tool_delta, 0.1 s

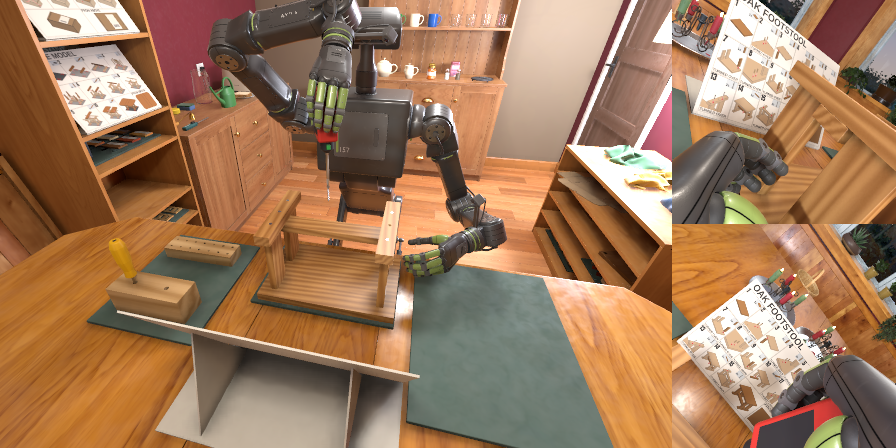R -7 194 659, -16 98 -6, -2 -6 -100, 35, tips 3 20 123, 22 68 125, 5 72 126, -12 76 121, -27 67 109. L 190 519 653, -92 28 27, 31 11 94, 75, tips 15 -2 124, 21 -92 125, 4 -91 125, -13 -92 122, -28 -94 108. Base. Camera 1397, 0 56 83, 100 0 0

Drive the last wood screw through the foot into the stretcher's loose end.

R550513492498501491485t503531491i499487496m501491497r501495500l499500500 L500500500500500500501t500500499m500500501r500500500l500500500
